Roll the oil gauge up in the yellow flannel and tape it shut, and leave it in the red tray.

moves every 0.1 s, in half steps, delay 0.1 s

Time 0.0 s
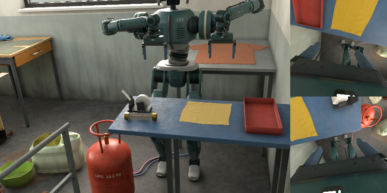C523 R505625672500600500404500528110e441582709 L594623651500600500404500528110e651563700

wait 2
L507500499499498502500
L516498495498494504500
L526498494498492504500
L536500492497488505500e524520522
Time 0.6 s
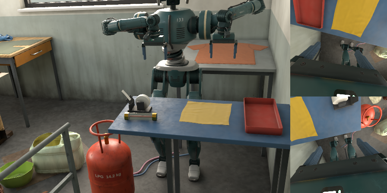C523 R505625672500600501404500527110e441582709 L596623650498600499403499525110e652565701

L543502492495486509500e530524532
L549504493496484512500e535532537
L551510494497484514500e536548535
L549518494498484517500e535562532
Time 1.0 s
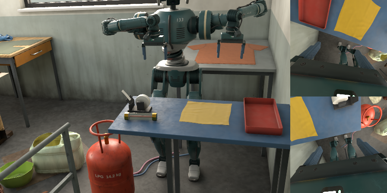C523 R505625672500600501404500527110e441582709 L607623649490599495401491514110e660573709

L541526495499484518500e532574529
L530534496500486521500e527580526
L515542494501490523500e519588519
L497548494500496525500e509594509
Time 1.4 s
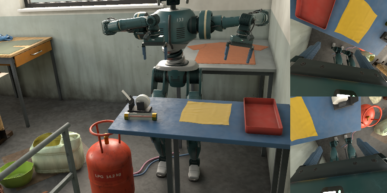C523 R505625672500600500404500527110e441582709 L613630648475597493403475504110e666590715

L475552491502500526500e497598496
L457552488503504524500e484600482
L438552485500512521500e469598465
L429558484501520512500e458592457
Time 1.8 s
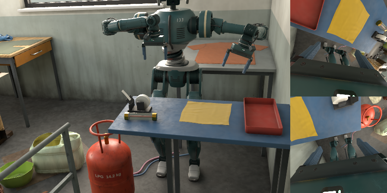C523 R505625672500600501404500527110e441582709 L607640646460591495408460505110e665606713

L430566482499530502500e447582446
L433570482497538489500e439566440
L433568484494542481500e435552440
L433556484492542477500e433538439
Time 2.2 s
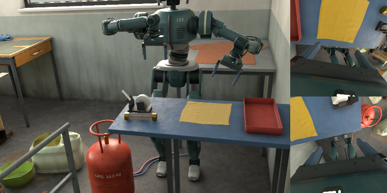C523 R505625672500600501404500527110e441582709 L592654642461592504412462527110e654624702

L433544484490542476500e432526441
L436532484488542475500e433516443
L441520484488540475500e436506450
L449510486488536475500e441500454
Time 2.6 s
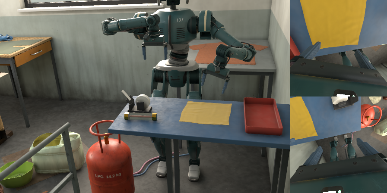C523 R505625672500600501404500527110e441582709 L577664638483598507421482559110e636630687

L455504487489530478500e450494462
L464500487489524483500
L472498489491518486500
L481498494494514490500
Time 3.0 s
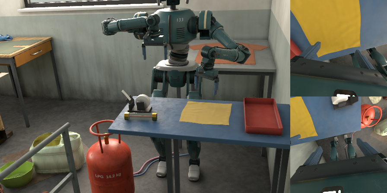C523 R505625672500600501404500527110e441582709 L569664636496600502432496573110e629629681

L488498496497508494500
hold
hold
hold
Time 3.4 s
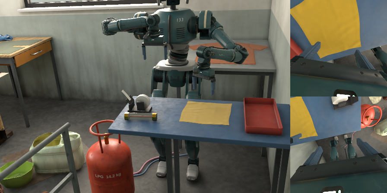C523 R505625672500600501404500527110e441582709 L567664635500600500435500576110e625629678

B502499496
B508495483
B515491465
B522486448
B526483439
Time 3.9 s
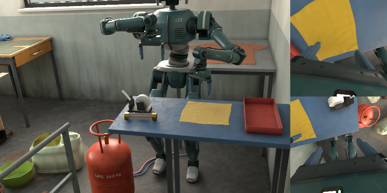C523 R496625671500600500406500534110e431582714 L555664630500600500440500580110e612629667

B528482436
B526483440
B521486450
B514491466
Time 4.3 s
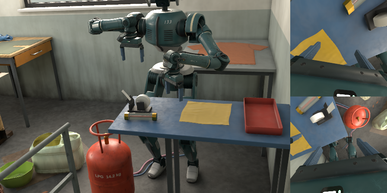C523 R471625672500600501413500549110e417582723 L522664622500600500454500589110e589629651

B506496485
hold
hold
hold
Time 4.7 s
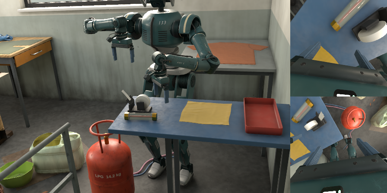C523 R462625674500600500416500554110e411582728 L510664621500600500460500592110e578629646

hold
L481482497500510500460e486478488
L459466492500524500460e466452475
L425468482500540500460e435450474
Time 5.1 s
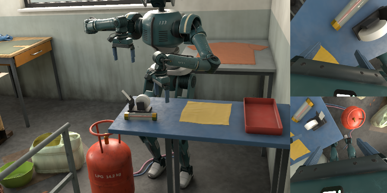C523 R462625674500600501416500554110e411582728 L508661621500600500464500593101e575624644

L399484477500554500500e405464483
L388504476500560500500e389476495
L392522478500558500500
L424544484499542502500
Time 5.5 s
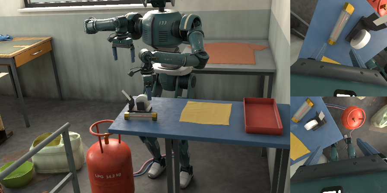C523 R462625674500600501416500554110e411582728 L487659616501600501502499600066e553618642

L459554492499524502500
L487542495
L495516497
hold
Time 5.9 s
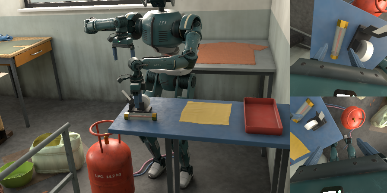C523 R462625674500600501416500554110e411582728 L479668614500600501518499598066e548619643

hold
hold
hold
hold
L504524500500502500500
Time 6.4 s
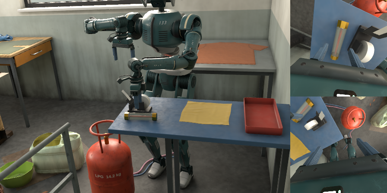C523 R462625674500600500416500554110e411582728 L479668614500600500518500598066e548620643

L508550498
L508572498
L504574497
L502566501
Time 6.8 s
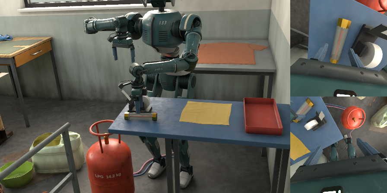C523 R462625674500600501416500554110e411582728 L480679614500600501518499598066e548625645

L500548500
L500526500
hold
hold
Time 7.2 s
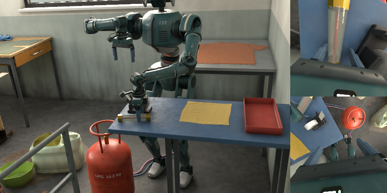C523 R462625674500600500416500554110e411582728 L481687614500600501519499598066e548627647

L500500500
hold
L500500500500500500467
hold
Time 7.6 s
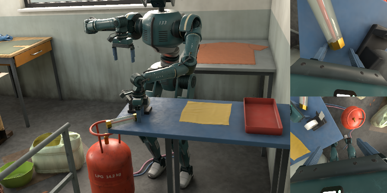C523 R462625674500600500416500554110e411582728 L481688614500600500518500598066e548628647

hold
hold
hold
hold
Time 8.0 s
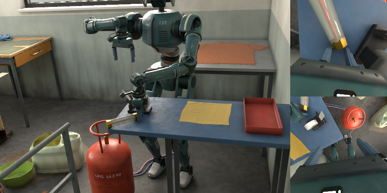C523 R462625674500600500416500554110e411582728 L481688614500600500519500598034e548628647

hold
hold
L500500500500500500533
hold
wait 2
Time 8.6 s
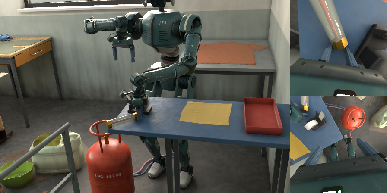C523 R462625674500600500416500554110e411582728 L481688614500600500519500598050e548628647

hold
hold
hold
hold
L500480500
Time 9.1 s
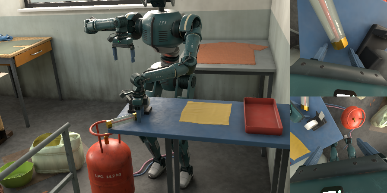C523 R462625674500600500416500554110e411582728 L481688614500600500519500598066e548628647

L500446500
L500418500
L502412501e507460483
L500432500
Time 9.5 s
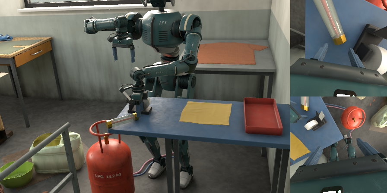C523 R462625674500600500416500554110e411582728 L481675614500600500518500598066e549622644

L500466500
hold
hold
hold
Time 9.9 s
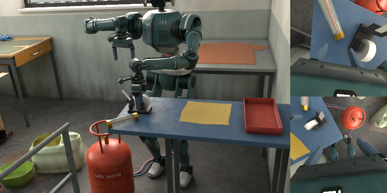C523 R462625674500600501416500554110e411582728 L481669614500600500518500598066e549620643

L480504496499486506504
L460506490498470512500
L446508487498460517500
L442510485498454520500
